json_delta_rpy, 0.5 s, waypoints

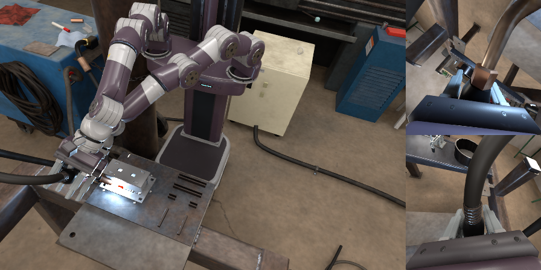R 760 -114 929, 70 -28 -66, 7 -89 45, 45. L 726 -143 835, 82 -20 -53, -7 90 -44, 48. Base. Camera 982 287 1528, -65 -16 -74, -33 94 8

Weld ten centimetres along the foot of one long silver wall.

{"right": {"position": {"x": -2.4, "y": 6.0, "z": -2.8}, "rotation": {"roll": -2.3, "pitch": 0.4, "yaw": 1.2}, "grip": 0.33}, "left": {"position": {"x": -1.4, "y": -8.1, "z": 9.4}, "rotation": {"roll": -0.6, "pitch": 0.4, "yaw": 1.7}, "grip": 0.41}}
